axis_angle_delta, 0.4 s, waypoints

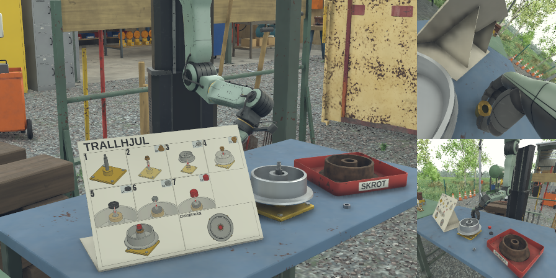R 471 -19 48, 0 -1 -100, 18 -98 1, 36, tips 20 28 148, 30 83 150, 8 84 150, -13 49 73. Base. Camera 2029 -529 614, -93 27 -25, 28 96 0

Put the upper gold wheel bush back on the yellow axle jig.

position: 0.2 0.3 6.4; rotation: 0.02 -0.31 0.95 0.2; gripper: 2.1; thumb: 0.1 1.4 -0.3; index: -0.1 -0.7 -0.1; middle: 0.0 -0.8 -0.2; ring: 0.0 0.2 -0.5
base: 0.0 0.0 0.0
